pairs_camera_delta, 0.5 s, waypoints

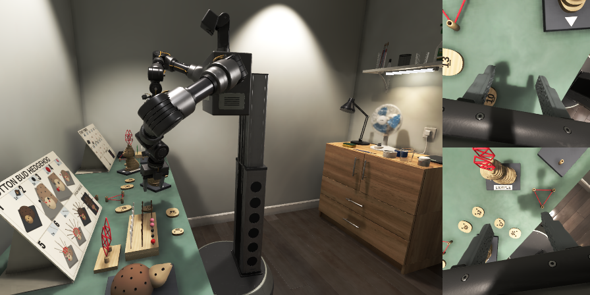R -437 -157 1398, -25 92 30, 34 -20 92, 72. L -310 178 1036, -23 84 49, 82 -10 56, 62. Base. Camera 480, 2 -98 -22

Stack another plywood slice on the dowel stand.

R: position x=+0 y=+0 z=+0 | L: position x=-5 y=+44 z=-64 rotation rx=-6.3 ry=+6.9 rz=-2.9 | base forward=+0 left=+0 turn_left=+0.0
